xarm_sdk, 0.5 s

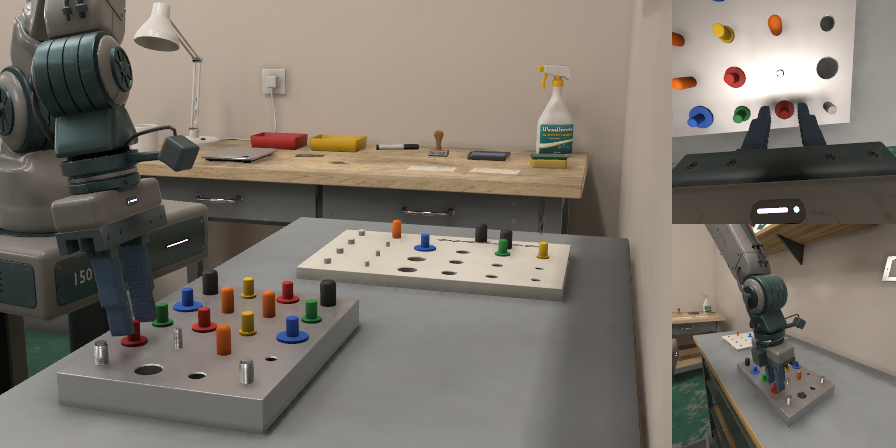R 426 -274 57, 17 2 -98, 15 -99 0, 31. Camera 941 -878 315, -44 87 -22, 89 45 0
arm.set_servo_cartesian([426.1, -273.8, 56.6, 179.8, -10.1, 8.6])
arm.set_gripper_position(242)

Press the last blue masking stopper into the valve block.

arm.set_servo_cartesian([443.7, -178.7, 80.2, 179.8, -10.2, 8.5])
